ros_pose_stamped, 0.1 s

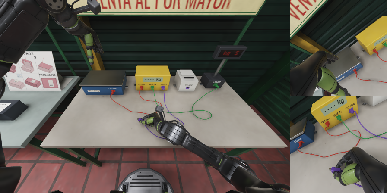R 388 16 861, 18 82 -54, 86 -40 -32, 0, tips 15 36 124, 16 58 125, 7 44 66, -9 40 58, -21 40 53. L 545 222 1158, 0 0 -100, -100 0 0, 96, tips 15 12 123, 21 -106 124, 4 -106 125, -13 -107 122, -28 -104 102. Base. Camera 103 1 1342, 70 0 -71, 0 -100 0
right_pose: {position: {x: 0.3884, y: 0.0160, z: 0.8609}, orientation: {x: -0.778, y: -0.406, z: -0.306, w: 0.368}}
right_gripper: {position: 0.0005}
right_thumb: {thumb_x: 0.0155, thumb_y: 0.0355, thumb_z: 0.1238}
right_index: {index_x: 0.0158, index_y: 0.0584, index_z: 0.1251}
right_middle: {middle_x: 0.0067, middle_y: 0.0436, middle_z: 0.0664}
right_ring: {ring_x: -0.0094, ring_y: 0.0397, ring_z: 0.0583}
right_little: {little_x: -0.0211, little_y: 0.0395, little_z: 0.0531}
left_pose: {position: {x: 0.5448, y: 0.2218, z: 1.1584}, orientation: {x: 0.707, y: -0.707, z: 0.000, w: 0.001}}
left_gripper: {position: 0.0960}
left_thumb: {thumb_x: 0.0151, thumb_y: 0.0120, thumb_z: 0.1231}
left_index: {index_x: 0.0211, index_y: -0.1056, index_z: 0.1242}
left_middle: {middle_x: 0.0040, middle_y: -0.1062, middle_z: 0.1253}
left_ring: {ring_x: -0.0125, ring_y: -0.1069, ring_z: 0.1215}
left_little: {little_x: -0.0281, little_y: -0.1044, little_z: 0.1022}
base: {forward: 0.0000, left: 0.0000, turn_left: 0.000}

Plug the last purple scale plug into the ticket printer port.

right_pose: {position: {x: 0.4231, y: -0.0391, z: 0.8634}, orientation: {x: -0.796, y: -0.303, z: -0.307, w: 0.425}}
right_gripper: {position: 0.0000}
right_thumb: {thumb_x: 0.0163, thumb_y: 0.0461, thumb_z: 0.1207}
right_index: {index_x: 0.0180, index_y: 0.0472, index_z: 0.1213}
right_middle: {middle_x: 0.0067, middle_y: 0.0435, middle_z: 0.0644}
right_ring: {ring_x: -0.0095, ring_y: 0.0408, ring_z: 0.0574}
right_little: {little_x: -0.0211, little_y: 0.0406, little_z: 0.0520}
left_pose: {position: {x: 0.5448, y: 0.2218, z: 1.1585}, orientation: {x: 0.707, y: -0.707, z: 0.000, w: 0.002}}
base: {forward: -0.0001, left: 0.0000, turn_left: 0.000}
